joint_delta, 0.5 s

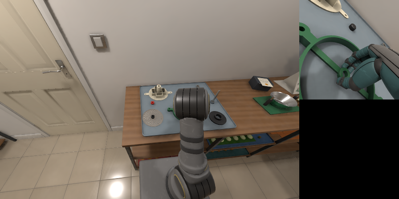R joints -14 28 -41 122 100 19 -95, 476 -149 17, 0 0 -100, 97 -26 0, 18, tips 14 21 104, 21 51 105, 5 52 105. Torso joints 488. Base. Head -6 47. Camera 19 151 660, 68 -7 -73, -10 -99 0

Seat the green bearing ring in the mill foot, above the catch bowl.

R441412401465158543784485t500514497i498494498m500493497 B500500500 E499500
